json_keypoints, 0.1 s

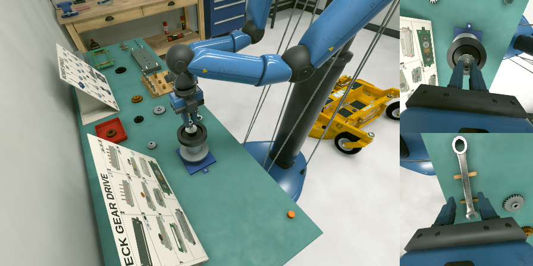R 421 -279 77, 0 0 -100, 100 1 0, 50. L 546 2 209, 0 0 -100, -100 5 0, 18. Base. Camera 720 439 673, -28 -60 -75, -87 49 -7
{"right": {"points": [421.5, -278.8, 197.1, 386.0, -279.1, 77.2, 456.2, -278.5, 76.9]}, "left": {"points": [546.8, 1.9, 329.1, 527.3, 2.7, 209.2, 565.6, 0.9, 209.1]}, "base": [0.0, 0.0, 0.000]}

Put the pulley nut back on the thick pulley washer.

{"right": {"points": [421.4, -278.9, 197.3, 385.9, -279.2, 77.5, 456.1, -278.6, 77.2]}, "left": {"points": [546.0, 1.9, 324.2, 536.1, 2.2, 204.2, 556.1, 1.2, 204.2]}, "base": [-0.2, 0.0, 0.000]}
